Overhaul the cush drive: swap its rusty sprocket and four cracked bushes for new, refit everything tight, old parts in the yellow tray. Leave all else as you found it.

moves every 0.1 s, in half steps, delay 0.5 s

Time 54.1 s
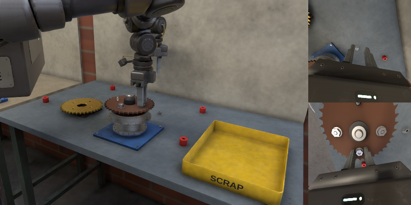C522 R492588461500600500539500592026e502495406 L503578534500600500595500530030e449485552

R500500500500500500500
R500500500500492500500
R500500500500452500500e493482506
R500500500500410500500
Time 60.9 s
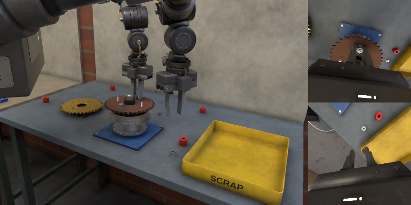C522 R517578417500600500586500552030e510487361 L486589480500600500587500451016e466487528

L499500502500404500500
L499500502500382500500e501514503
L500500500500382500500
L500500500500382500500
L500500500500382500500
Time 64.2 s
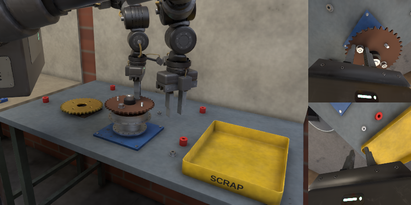C522 R517578417500600500585500552030e510486361 L486588480500600500488500401026e466494531

L498500499500622500500e500482489
L500500500500620500500
L502498501500620500500
L500500500500622500500e500484491
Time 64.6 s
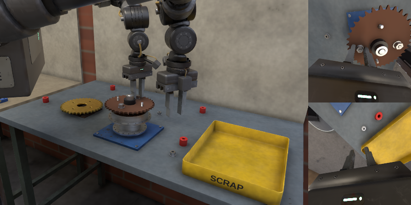C522 R517578417500600500585500552030e510486361 L486588480500600500419500442026e466491530

L500500500500620500500
L500500500500620500500
L500500500500622500500e499480487
L500500500500622500500
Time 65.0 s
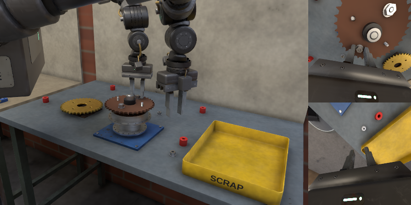C522 R517578417500600500585500552030e510486361 L486588480500600500403500524026e466487528

L500498500500620500500
L498498499500620500500e499482488
L499500502500620500500
L500500500500622500500
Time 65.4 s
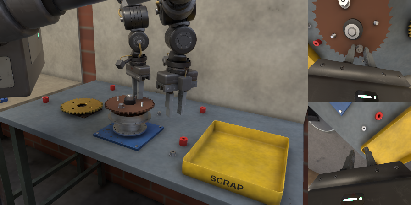C522 R517578417500600500585500552030e510486361 L486589480500600500457500590026e466485526

L500500500498622499500e499504506
L500500500500620500500
L499500502500620500500
L500500500500620500500e499502502
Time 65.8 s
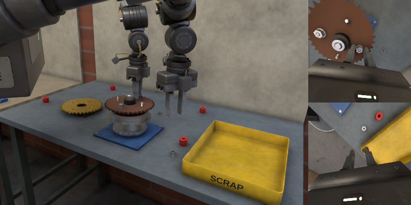C522 R517578417500600500585500552030e510486361 L486588480500600500541500591026e465481523

L500498500500620500500
L500500500500614500474
L500500500500574500500
hold
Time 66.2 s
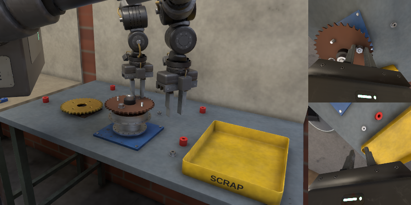C522 R517578417500600500585500552030e510486361 L486589480500600500596500527026e465480523

hold
hold
hold
hold
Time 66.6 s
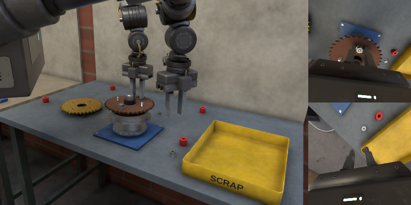C522 R517578417500600500585500552030e510486361 L486589480500600500586500448026e465479522

hold
L500498500500452500500
L499498502499404502500
L499498502499382502500e501516513
L500498500500382500500
L500498500502382501500
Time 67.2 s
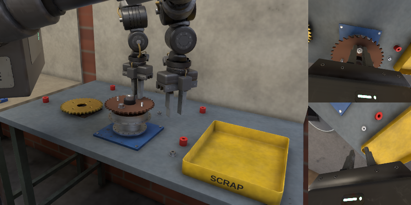C522 R517578417500600500585500552030e510486361 L486589480500600500583500444016e465479522

L500498500502380501500e501514507
L500498500500380500500
L499498502500380500500
L499498502500380500500e499510506
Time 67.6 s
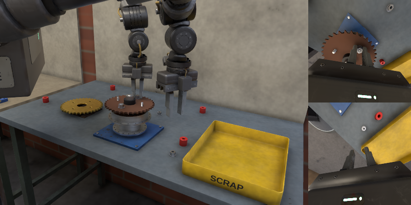C522 R517578417500600500585500552030e510486361 L486588480500600500600500506016e465481524

L499498502502382501500
L499498502502382501500
L499498502500378500500
L501498503500378500500
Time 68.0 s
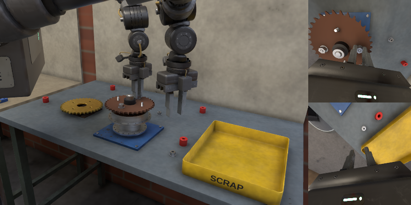C522 R517578417500600500585500552030e510486361 L486588480500600500560500580016e465485526

L501498503502380501500e501510503
L500498504502380501500
L500498504502380501500
L500498504502382501500
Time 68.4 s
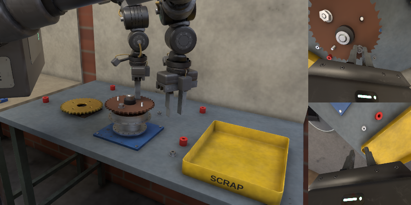C522 R517578417500600500585500552030e510486361 L486588479500600500479500598016e466488528

L498498504502380501500e501510503
L498498504502378501500
L498498504502380501500e501494498
L498498504502382501500e501486494
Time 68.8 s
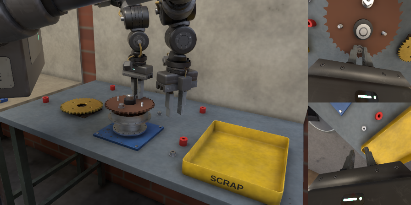C522 R517578417500600500585500552030e510486361 L486588479500600500411500547016e466491530

L498498504502380501500
L498498504502380501500
L497498503500388500510
R497498501 L497498503500426500500
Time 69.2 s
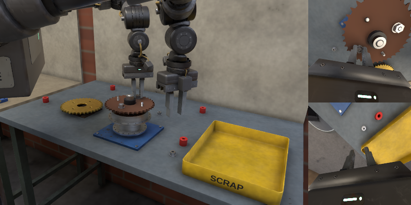C522 R517578417500600500585500552030e510486361 L487588479500600500407500463016e466495531

Le500498500
hold
L500500500499508502500
L501502498499548502500
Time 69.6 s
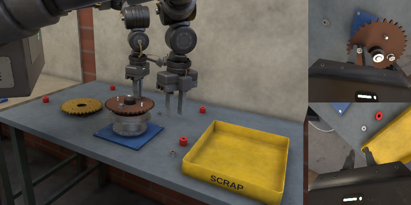C522 R517578417500600500585500552030e510486361 L487588479500600500467500406016e466495531

L500500500500592500500e501488494
L500500500501618498500
L498500499500620500500e500478489
L498500499500620500500
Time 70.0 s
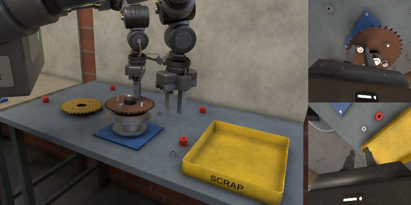C522 R517578417500600500585500552030e510486361 L486588480500600500488500401026e466496532

L500498500500622500500
L500498500500622500500
L500500500500622500500e500480489
R500500500 L500500500500620500500
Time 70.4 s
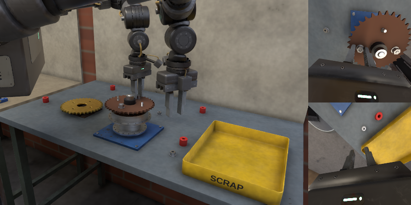C522 R517578417500600500585500552030e510486361 L486588480500600500430500428026e466494531

L500500500500620500500
L500498500500620500500
L500500500500622500500e500482491
L500500500500622500500
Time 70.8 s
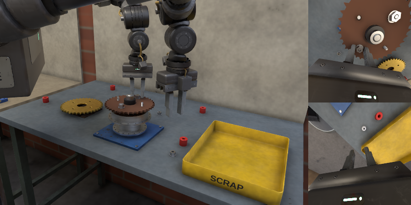C522 R517578417500600500585500552030e510486361 L486588480500600500400500507026e466491530

L498500499500620500500
L498498499500622500500e499480488
L500500500500622500500
L500498500500622500500
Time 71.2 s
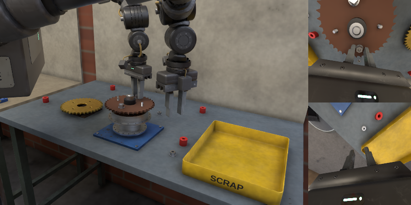C522 R517578417500600500585500552030e510486361 L486588480500600500442500581026e466487528

L500500500499620502500e499480488
L500500500499620502500
L500498500498620499500
L500500500498622499500e499500502
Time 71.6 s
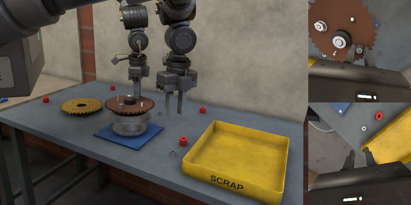C522 R517578417500600500585500552030e510486361 L486588480500600500525500597026e466483525

L499500502500620500500
L500500500500620500500
L500500500500614500474e500506504
L500500500500574500500
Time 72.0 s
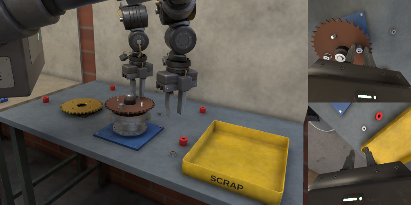C522 R517578417500600500585500552030e510486361 L486588480500600500590500544026e465480523

L500500500
hold
hold
hold
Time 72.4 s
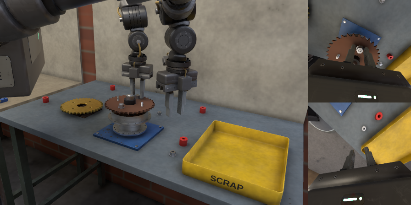C522 R517578417500600500585500552030e510486361 L486588480500600500591500459026e465478522

L499500502500452500500
L499500502500404500500
L499500502500380500500
L500500500500378500500
L500500500500378500500
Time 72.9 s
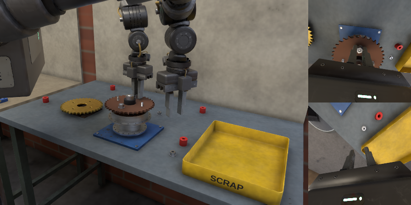C522 R517578417500600500585500552030e510486361 L487588480500600500580500440016e465480523

L500500500500380500500
L500500500500378500500e500514509
L500500500500380500500
L500500500500380500500
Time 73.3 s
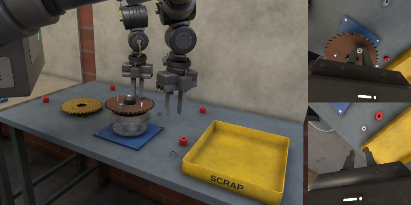C522 R517578417500600500585500552030e510486361 L486588480500600500600500491016e465482525

L501500503500378500500
L501500503500378500500e499512506
L501500503500378500500
L501500503500380500500
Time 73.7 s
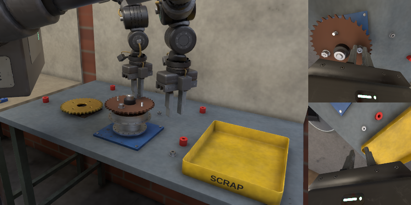C522 R517578417500600500585500552030e510486361 L486588480500600500570500571016e466486527

L501500503500380500500
L501500503500378500500e500512504
L501500503500378500500
L501500503502380501500e501500498
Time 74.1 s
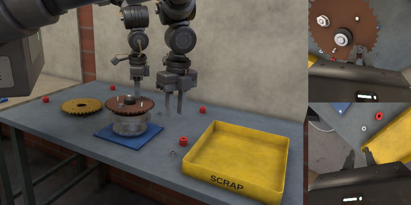C522 R517578417500600500585500552030e510486361 L486588479500600500490500600016e466490529

L499500502502380501500e501490498
L498500504500378500500
L498500504500380500500e499508502
L498500504502378501500e500500500
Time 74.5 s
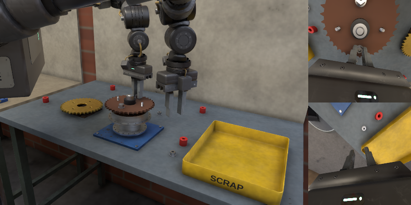C522 R517578417500600500585500552030e510486361 L486588479500600500417500556016e466493531

L498500504502380501500e501488494
L498500504502378501500
L498500504500386500510
L499500502500428500500
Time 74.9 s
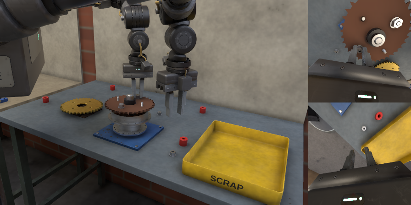C522 R517578417500600500585500552030e510486361 L487588479500600500404500474016e466494531

L499500502502472501500
hold
L498500499500508500500
L498500499500546500500e499486497
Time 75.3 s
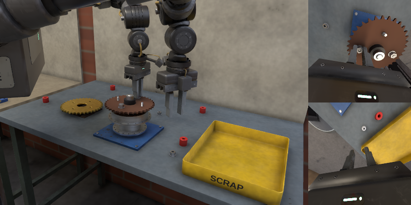C522 R517578417500600500585500552030e510486361 L487588479500600500459500409016e466494531

L500500500500590500500
L500498500499612502500
L500498500499616502500e500484496
L498500499500616500500
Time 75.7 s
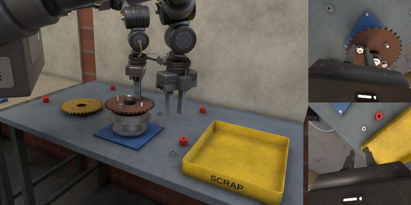C522 R517578417500600500585500552030e510486361 L487588480500600500490500400026e466495531

L498500499500618500500
L500500500500616500500e499482493
L500498500500616500500
L500500500500616500500
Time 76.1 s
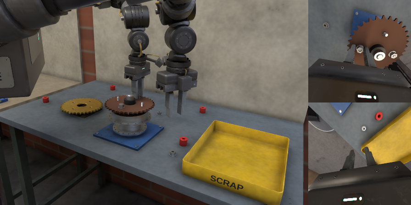C522 R517578417500600500585500552030e510486361 L486588480500600500441500419026e466493530

L500500500500616500500e500480491
L500500500500616500500
L500498500500616500500
L500498500499616502500e499484493
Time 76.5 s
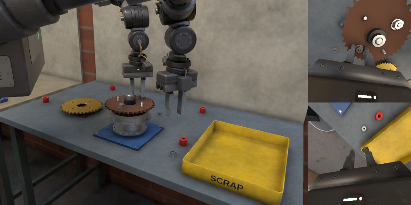C522 R517578417500600500585500552030e510486361 L486588480500600500401500489026e466489529

L500500500499616502500
L498500499498614499500e498482490
L500500500498614499500
L499500502500616500500
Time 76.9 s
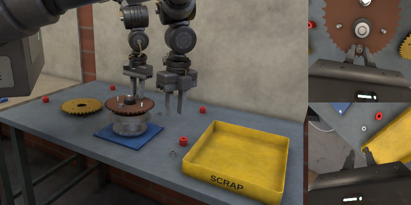C522 R517578417500600500585500552030e510486361 L486588480500600501426500567026e466486527

L499500502500616500500e499482487
L500498500500616500500
L500498500500610500474
L498500499500570500500e499502502
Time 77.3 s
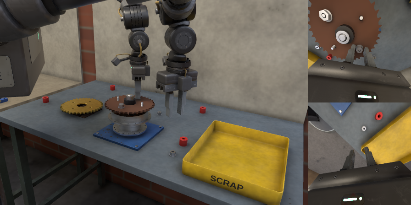C522 R517578417500600500585500552030e510486361 L486588480500600500500500600026e465482525

L500500500
hold
L500500500500492500500
L500500500500454500500
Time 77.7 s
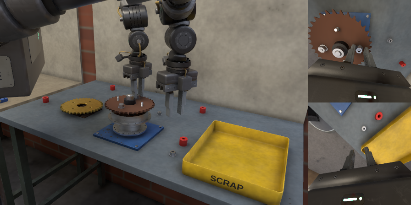C522 R517578417500600500585500552030e510486361 L486588480500600500574500567026e465479522

L500500500500412500500
L500500500500390500500e501514513
L500500500500384500500
L500500500500384500500
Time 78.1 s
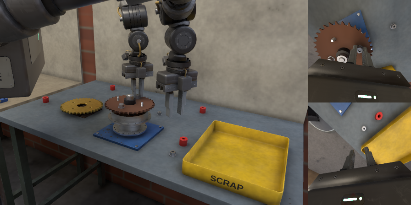C522 R517578417500600500585500552030e510486361 L486588480500600500591500541016e465479522

L502500501500386500500e500514511
L501500503500386500500
L501500503501384498500
L501500503501384498500
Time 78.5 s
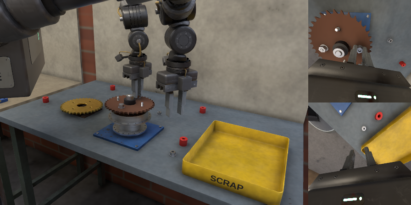C522 R517578417500600500585500552030e510486361 L486588480500600500559500581016e465481524

L501500503500384500500e499510506
L501500503500384500500
L501500503502386501500
L500500504502386501500
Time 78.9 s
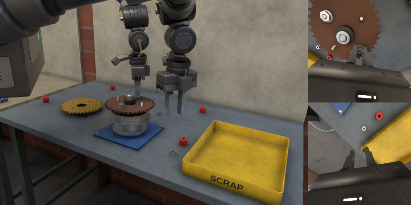C522 R517578417500600500585500552030e510486361 L486588479499600500480500598016e465485526

L500500504502386501500
L498500504502386501500e501510503
L498500504502384501500
L498500504502384501500
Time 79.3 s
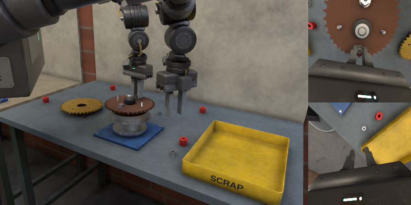C522 R517578417500600500585500552030e510486361 L486588479500600499414500551016e465488528

L498500504502392501500
L499498502500432500500
L499494502500474500500
hold
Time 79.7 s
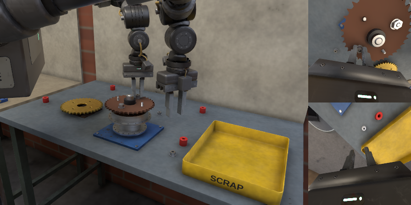C522 R517578417500600500585500552030e510486361 L487588479500600500404500471016e466491530

hold
hold
R479500519 L497464501502504501500e495466498
R454498539 L494434508500510500500e480426500
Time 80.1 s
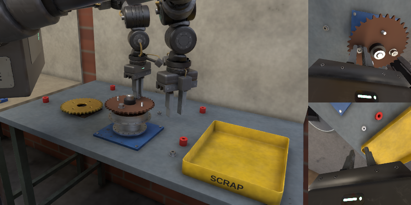C522 R517578417500600500585500552030e510486361 L487588479500600500446500416016e466494531

R430498561 L475438546500522500500e459424534
R413496573 L452466588500532500500e438454576
R405498583 L441486614500536500500e423482600
R404500584 L440500622499536502500e415498603
